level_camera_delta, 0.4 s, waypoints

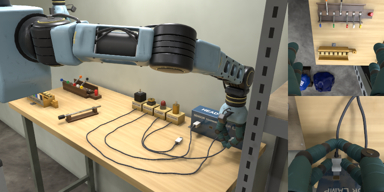R 277 443 728, 1 100 1, -74 0 67, 0, tips 19 -3 131, 19 6 132, -19 14 131, -19 -12 131. L -398 183 1292, 0 100 0, 75 0 -66, 112, tips 19 66 131, 19 -66 131, -19 -66 131, -19 66 131. Base. Camera 496, 0 37 93, 100 0 0

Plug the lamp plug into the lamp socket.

R509500508499500502500t499532474i500455455m500455461r500545460 L500500500500500500500 B500500500
